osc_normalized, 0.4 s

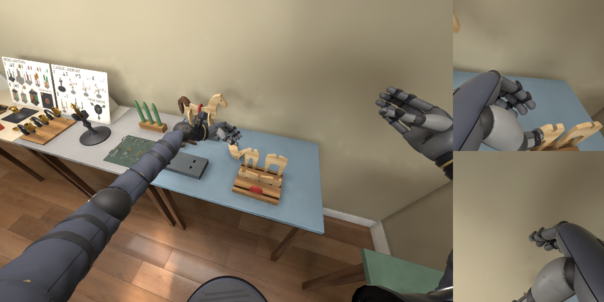R 423 -375 491, 69 71 15, 73 -68 -9, 96, tips 15 -12 123, 21 106 124, 4 106 125, -13 107 122, -28 104 102. L 639 -92 195, -30 -80 -52, -94 35 0, 28, tips 15 -25 125, 21 -68 126, 4 -68 125, -12 -69 122, -28 -71 109. Base. Camera 130 -7 691, 67 -5 -74, -8 -100 0

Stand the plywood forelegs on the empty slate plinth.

[0.000, 0.000, 0.000, 0.000, 0.000, 0.000, -1.00, 0.000, 0.000, 0.000, 0.000, 0.000, 0.000, 0.000, 0.000, 0.000, 0.000, 0.000, 0.000, 0.000, 0.000, 0.000, -0.003, -0.069, -0.114, 0.064, -0.021, -0.063, 0.42, 0.000, 0.000, 0.000, 0.000, 0.000, 0.000, 0.000, 0.000, 0.000, 0.000, 0.000, 0.000, 0.000, 0.000, 0.000, 0.000, 0.000, 0.000]
